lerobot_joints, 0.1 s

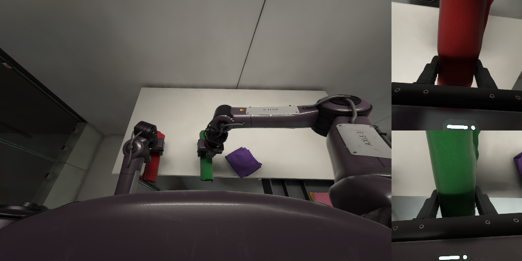R joints 75 30 -105 105 -64 -16 -18, 378 -50 1000, 0 14 -99, 0 -99 -14, 57. L joints -10 3 -5 114 -14 -104 -161, 389 209 999, 0 10 -99, 0 99 10, 57. Torso joints 945. Base. Head 0 58. Camera 125 0 1641, 53 0 -85, 0 -100 0
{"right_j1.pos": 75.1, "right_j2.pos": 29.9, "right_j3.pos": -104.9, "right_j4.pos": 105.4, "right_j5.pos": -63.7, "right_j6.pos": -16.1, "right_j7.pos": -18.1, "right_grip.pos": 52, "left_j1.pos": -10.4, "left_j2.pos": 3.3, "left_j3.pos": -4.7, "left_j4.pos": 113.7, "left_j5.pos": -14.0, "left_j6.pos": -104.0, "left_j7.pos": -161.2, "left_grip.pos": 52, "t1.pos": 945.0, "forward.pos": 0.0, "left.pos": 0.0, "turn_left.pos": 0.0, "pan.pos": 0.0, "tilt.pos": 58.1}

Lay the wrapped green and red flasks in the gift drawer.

{"right_j1.pos": 75.1, "right_j2.pos": 29.9, "right_j3.pos": -104.9, "right_j4.pos": 105.4, "right_j5.pos": -63.8, "right_j6.pos": -16.1, "right_j7.pos": -18.0, "right_grip.pos": 48, "left_j1.pos": -10.4, "left_j2.pos": 3.3, "left_j3.pos": -4.7, "left_j4.pos": 113.8, "left_j5.pos": -14.0, "left_j6.pos": -104.1, "left_j7.pos": -161.2, "left_grip.pos": 47, "t1.pos": 945.1, "forward.pos": 0.0, "left.pos": 0.0, "turn_left.pos": 0.0, "pan.pos": 0.0, "tilt.pos": 58.0}
